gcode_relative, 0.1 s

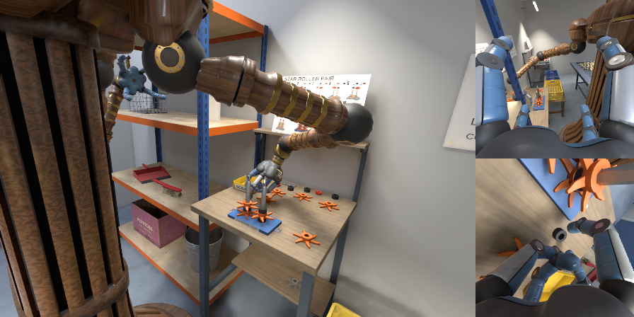R 582 -125 48, -34 30 -89, 1 95 32, 5, tips 0 23 146, 47 0 179, 0 47 179, 27 1 109. L 300 304 550, -6 -100 4, -74 7 67, 195, tips 0 110 179, 110 0 179, 0 -110 179, -110 0 179. Base. Camera -200 -653 495, 74 61 -28, 65 -76 4

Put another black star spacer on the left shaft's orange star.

T1 G91 G1 X1.2 Y0.5 Z-1.7 A-0.1 B-0.1 C-1.4 S1.9
